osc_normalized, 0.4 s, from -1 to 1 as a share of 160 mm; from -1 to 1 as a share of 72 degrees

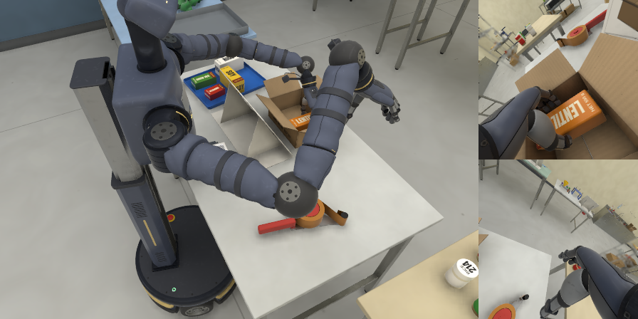R 586 -217 445, 0 0 -100, 100 0 0, 96, tips 15 -12 123, 21 106 124, 4 106 125, -13 107 122, -28 104 102. L 612 194 83, -4 -1 -100, -25 97 0, 67, tips 15 -6 124, 21 -86 126, 4 -90 125, -13 -86 122, -28 -93 108. Base. Camera 154 -809 1024, 10 66 -75, 98 -18 -3

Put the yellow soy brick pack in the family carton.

[0.000, 0.000, 0.000, 0.000, 0.000, 0.000, -1.00, 0.000, 0.000, 0.000, 0.000, 0.000, 0.000, 0.000, 0.000, 0.000, 0.000, 0.000, 0.000, 0.000, 0.000, 0.000, -0.099, 0.131, 0.501, -0.013, 0.000, 0.091, -0.33, 0.000, 0.000, 0.000, 0.000, 0.000, 0.000, 0.000, 0.034, 0.005, 0.000, 0.000, 0.000, 0.000, 0.022, 0.007, 0.000, 0.000, 0.000]
